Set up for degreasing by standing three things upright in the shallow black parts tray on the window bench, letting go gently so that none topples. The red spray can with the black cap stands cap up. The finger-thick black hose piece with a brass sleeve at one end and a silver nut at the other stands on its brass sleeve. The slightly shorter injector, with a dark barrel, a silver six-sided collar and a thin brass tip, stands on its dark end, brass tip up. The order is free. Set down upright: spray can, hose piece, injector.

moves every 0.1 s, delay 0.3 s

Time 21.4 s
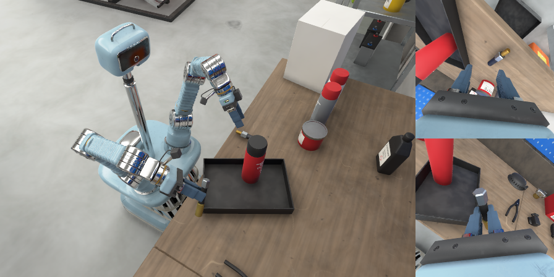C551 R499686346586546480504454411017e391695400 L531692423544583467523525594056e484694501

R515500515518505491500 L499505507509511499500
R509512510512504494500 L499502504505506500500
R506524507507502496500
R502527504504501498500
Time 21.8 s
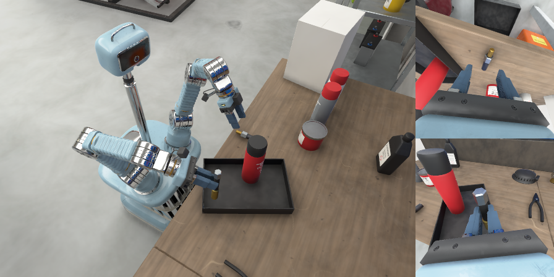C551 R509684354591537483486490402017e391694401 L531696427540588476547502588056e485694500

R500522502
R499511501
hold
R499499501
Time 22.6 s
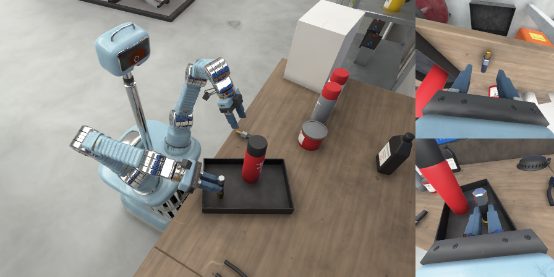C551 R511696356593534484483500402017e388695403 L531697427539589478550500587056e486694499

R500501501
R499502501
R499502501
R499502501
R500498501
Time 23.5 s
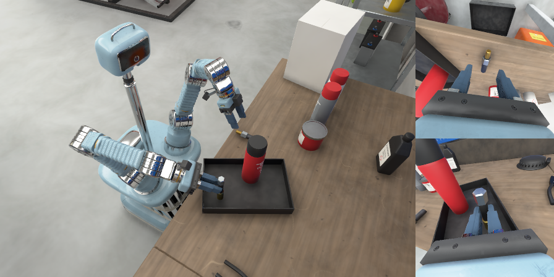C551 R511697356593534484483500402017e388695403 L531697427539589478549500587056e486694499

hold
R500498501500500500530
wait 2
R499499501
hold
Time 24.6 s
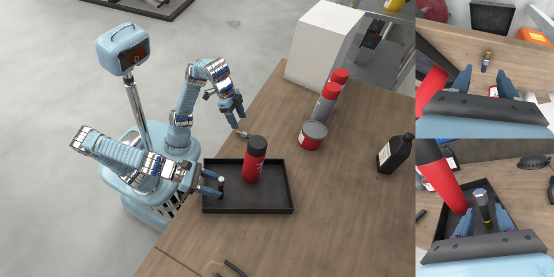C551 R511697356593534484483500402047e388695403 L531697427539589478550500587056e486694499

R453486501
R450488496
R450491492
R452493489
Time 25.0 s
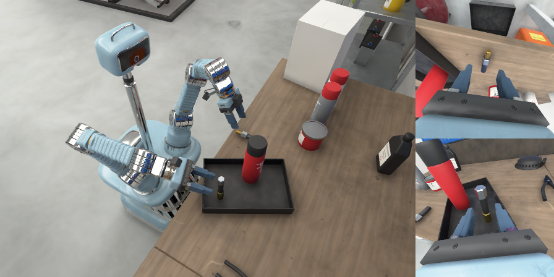C551 R499693357593534484483500402047e379697409 L531697428539589478550500587056e486694499

R455494489
R463495490
R472496493
R484497497
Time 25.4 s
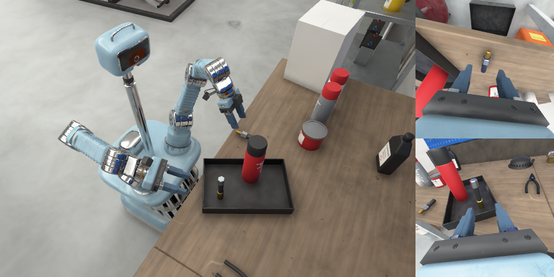C551 R479690354593534484483500402047e370700414 L531697427539589478550500587056e486694499

R494498499
hold
hold
L500500501
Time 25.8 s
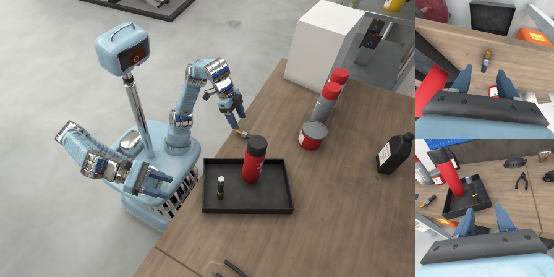C551 R469689351593534484483500401047e367702415 L531697427539589478550500587056e486694499

L506511500502500503500
L511523498503500505500
L514531495503500505500
L513531495
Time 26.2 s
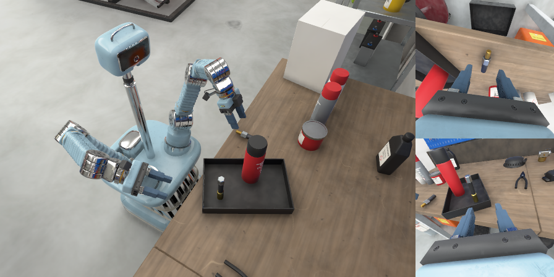C551 R469689351593534484483500402047e367702415 L531698427538590478550500587056e486694499

L510526496
L506518498
L503509499
hold
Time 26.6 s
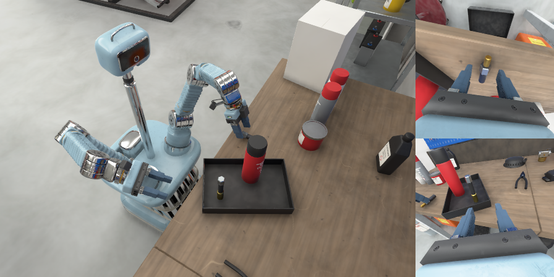C551 R470689351593534484483500402047e367702415 L537711425534592481549499587056e489695501

hold
hold
L500498501500500500460
L500498501500500500460
L499498501500500500460
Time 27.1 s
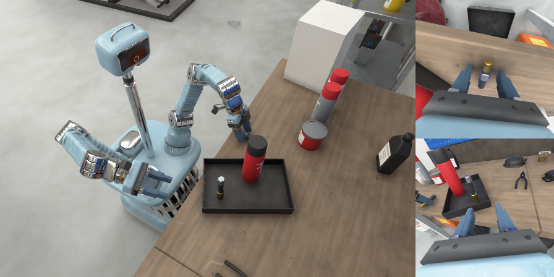C551 R469689351593534484483500402047e367702415 L538714424534592481550500587056e489695502

L499498501500500500461
hold
hold
L500491501499500499500
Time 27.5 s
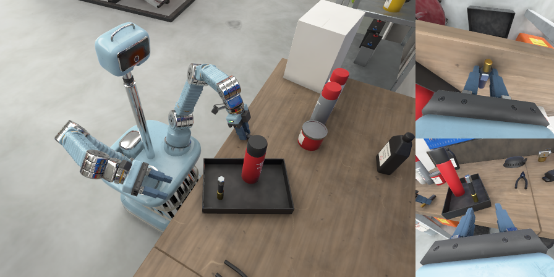C551 R469689351593534484483500402047e367702415 L538714424534592481550500587026e489695501

L500478501498500498500
L500469501497500496500
L500466501497500494500
L501473501497500494500
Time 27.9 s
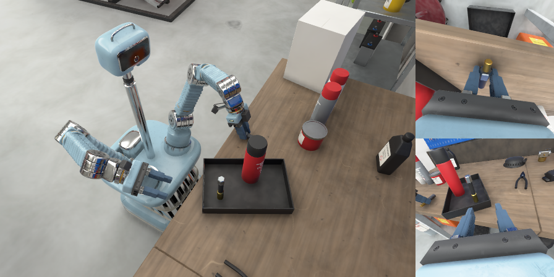C551 R469689351593534484483500402047e367702415 L538710424535592480550500587026e489695500

L500485500
hold
hold
hold
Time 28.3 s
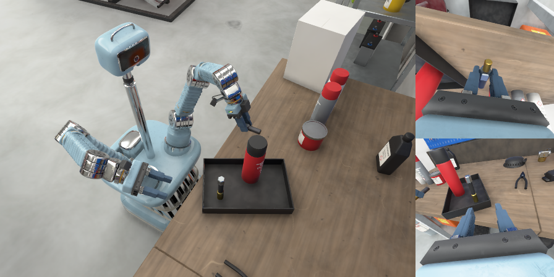C551 R469689351593534484483500402047e367702415 L538701424541588477550500587026e488695497

hold
L497497498496497500500
L495496494492492501500
L492494488486487502500
L490492483481483504500
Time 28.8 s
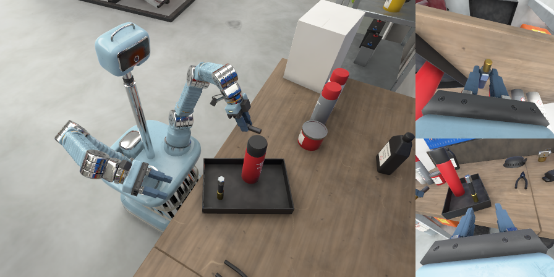C551 R469689351593534484483500402047e367702415 L538701424541588476548501588026e488695498

L487491480478481507500
L486491479476480509500
L485491478475480511500
L486490478475480512500
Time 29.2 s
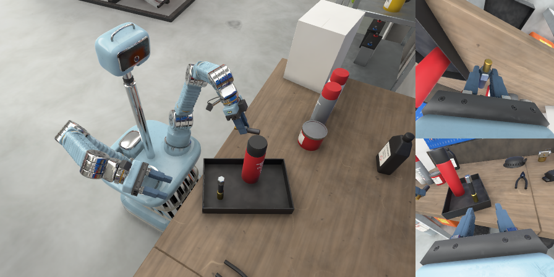C551 R469689351593534484483500402047e367702415 L534698417543583465527525593026e486694499

L485490478475482515500
L485491479475483516500
L485490480476484518500
L485490480477485520500
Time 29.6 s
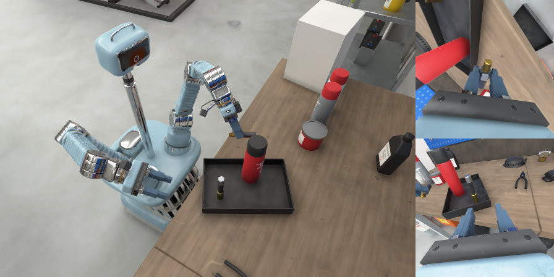C551 R469689351593534484483500402047e367702415 L529696407541576449494558582026e484694502

L485490479477487522500
L485491480478488524500
L485491481480488525500
L485491481481489526500
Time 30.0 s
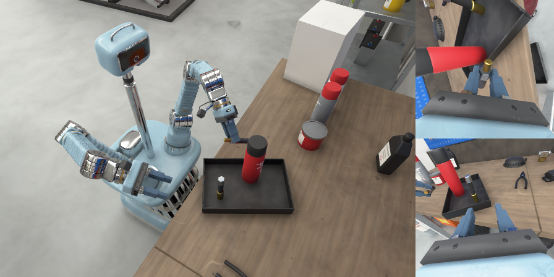C551 R469689351593534484483500402047e367702415 L523693398534567434460574555026e483693503

L485490481482490527500
L486490482483492528500
L485491482485493529500
L485491483487494530500
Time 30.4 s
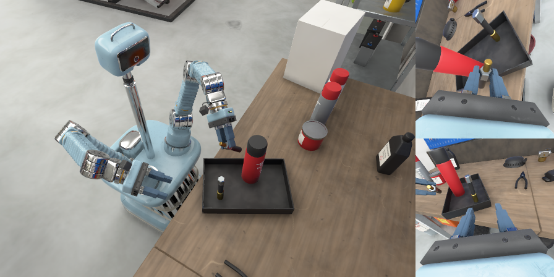C551 R469689351593534484483500402047e367702415 L517690390522558421427564526026e483693504

L486491484489495530500
L487492485490496529500
L489496488493497524500
L491501491495498519500
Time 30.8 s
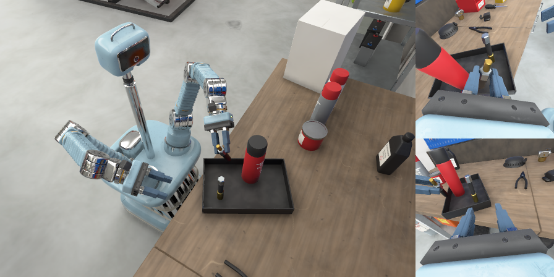C551 R469689351593534484483500402047e367702415 L511687382507548413405531509026e485694502

L494514495497498513500
L496525497498499508500
L498525500
L500520501
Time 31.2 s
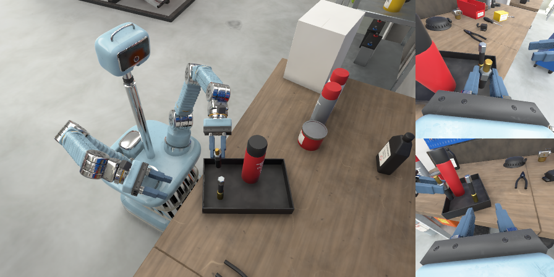C551 R469689351593534484483500402047e367702415 L507689377498542409400503504026e486694501

L500511502
hold
hold
hold
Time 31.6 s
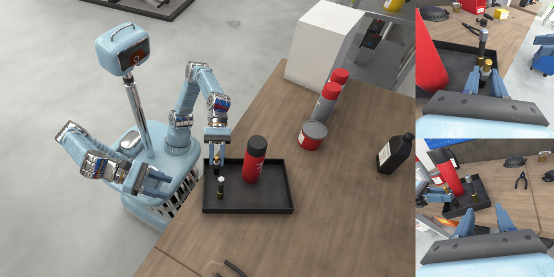C551 R469689351593534484483500402047e367702415 L507698377496541409400500504026e486694504

L499499501
L499501501
L500501501
L500501502
L500501502
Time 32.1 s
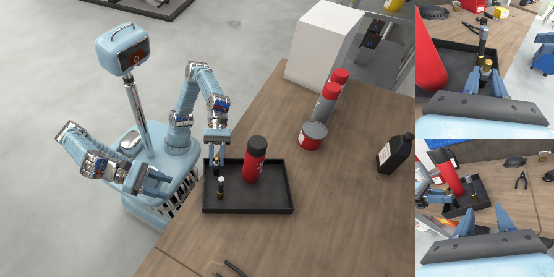C551 R469689351593534484483500402047e367702415 L507698377497541409400500504026e486694504

L500502502
L500502501
L499502501
L499502501
